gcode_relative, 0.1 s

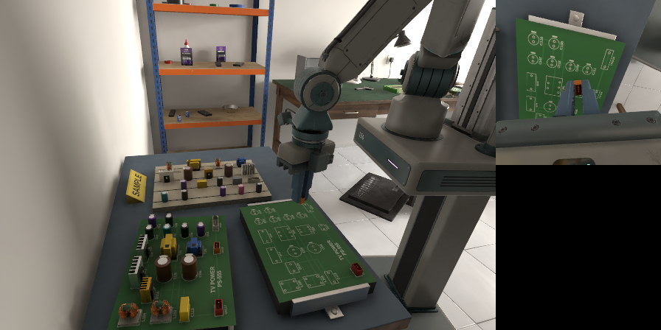R 442 265 94, 1 0 -100, -87 -49 -1, 10. Camera 592 774 423, -6 -89 -45, -100 5 4

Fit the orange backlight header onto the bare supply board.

G91 G1 X-16.2 Y8.3 Z-7.6 A0.1 B-0.3 C-5.0 S0.0
